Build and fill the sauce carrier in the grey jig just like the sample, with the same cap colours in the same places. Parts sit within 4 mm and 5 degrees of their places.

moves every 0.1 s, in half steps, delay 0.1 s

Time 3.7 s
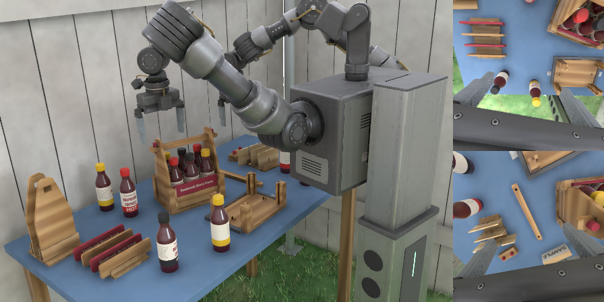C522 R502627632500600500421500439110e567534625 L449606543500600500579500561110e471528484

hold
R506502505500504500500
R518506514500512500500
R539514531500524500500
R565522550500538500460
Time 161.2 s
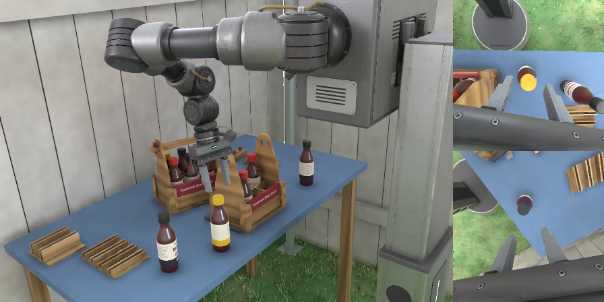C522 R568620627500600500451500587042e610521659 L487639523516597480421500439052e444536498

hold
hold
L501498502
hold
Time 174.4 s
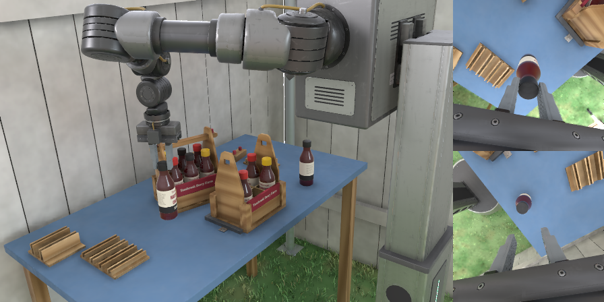C522 R568620627501600500452500588042e610521659 L450621536500600499597500476030e440524483

L538420601503520500500e528448584
L547420597503522500500e534446582
L555420588500522500500e538448578
L565420581500522500500e547436577
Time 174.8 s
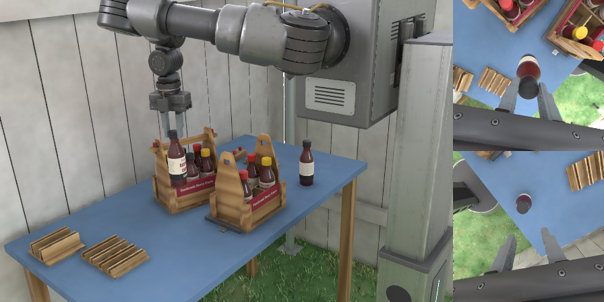C522 R568620627500600500452500588042e610521659 L459605555500600500592500462030e447514500

L577424573502522499500e555426571
L589432567503522500500e558436567
L603456559501522502500e555464571
L613482555501522502500e556486575
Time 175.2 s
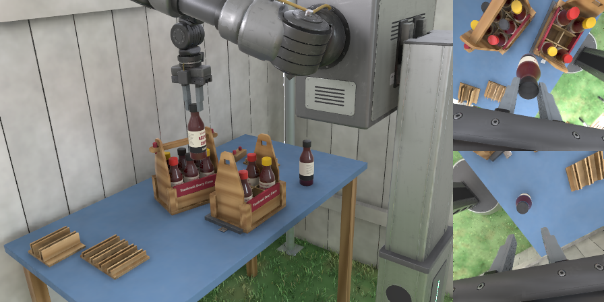C522 R568620627500600500452500588042e610521659 L476592569500600500585500448030e458502514

L617514547500520500500e552510576
L612542536499520498500e548530574
L592572523499516498500e538550567
L565596512502510499500e525566553
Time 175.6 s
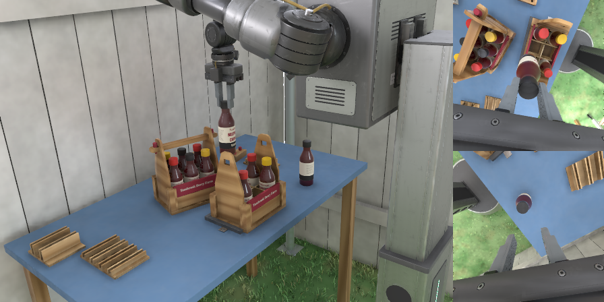C522 R568620627500600500452500588042e610521659 L498600578500600500578500437030e468507529

L535600504e515570538
L512590499500502500500e505568524
L500564497e502548513
L500542497e499528506
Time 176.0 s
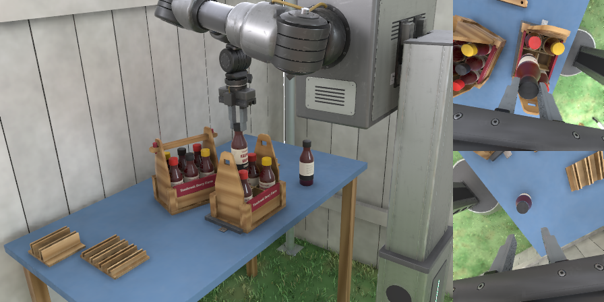C522 R568620627500600500452500588042e610521659 L503619578500600500576500435030e469521535

L499516498
L502502499
hold
hold
